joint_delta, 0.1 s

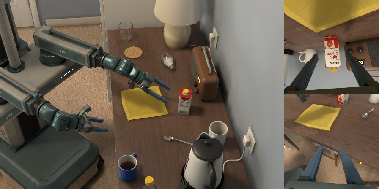R joints -2 2 17 48 -74 110, 527 22 829, 24 73 -64, 92 -38 -9, 44. L joints 10 3 16 -23 -36 28, 642 335 853, 76 37 -54, -45 89 0, 74. Torso joints 492. Camera 1425 -798 2302, -44 53 -73, 77 63 0

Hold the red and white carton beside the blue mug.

L510512512514502483500
